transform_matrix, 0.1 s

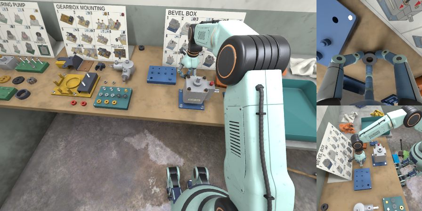R 602 34 14, 0 0 -100, -1 -100 0, 33, tips 0 -23 146, 22 12 146, -22 12 146. Camera 48 210 560, 53 0 -85, 0 -100 0
matrix: 1.000 -0.012 0.000 0.602 -0.012 -1.000 0.001 0.034 0.000 -0.001 -1.000 0.014; gripper: 0.033; thumb: 0.000 -0.023 0.146; index: 0.022 0.012 0.146; middle: -0.022 0.012 0.146

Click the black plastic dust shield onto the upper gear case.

matrix: 1.000 -0.012 -0.001 0.601 -0.012 -1.000 0.000 0.034 -0.001 0.000 -1.000 0.014; gripper: 0.018; thumb: 0.000 -0.013 0.142; index: 0.009 0.005 0.140; middle: -0.009 0.005 0.140
